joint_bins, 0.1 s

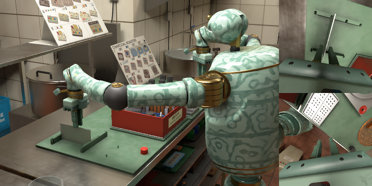R joints 111 70 -83 128 148 -127 44, 380 -297 1037, 0 -1 -100, 87 -49 0, 25. L joints 97 47 -84 67 124 -114 65, 595 383 953, 0 0 -100, 13 -99 0, 19. Torso joints 277. Base. Camera -457 1361 1567, 57 -76 -32, -80 -60 -1

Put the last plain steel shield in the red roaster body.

128 128 128 128 128 128 128 58 125 128 128 128 125 131 126 45 128 128 128 128
